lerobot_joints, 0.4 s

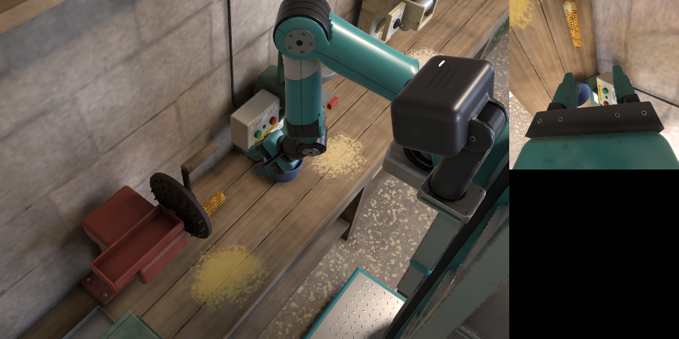R joints -30 55 140 15 -56 121, 588 52 304, 64 21 -74, 75 6 66, 56. Torso joints 800. Camera 120 643 1237, 39 -47 -79, -77 -64 1
{"j1.pos": -29.8, "j2.pos": 55.3, "j3.pos": 140.0, "j4.pos": 14.6, "j5.pos": -56.2, "j6.pos": 121.2, "grip.pos": 60, "t1.pos": 800.2}

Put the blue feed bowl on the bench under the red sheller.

{"j1.pos": -17.1, "j2.pos": 69.1, "j3.pos": 132.5, "j4.pos": 9.3, "j5.pos": -60.8, "j6.pos": 142.2, "grip.pos": 55, "t1.pos": 800.2}
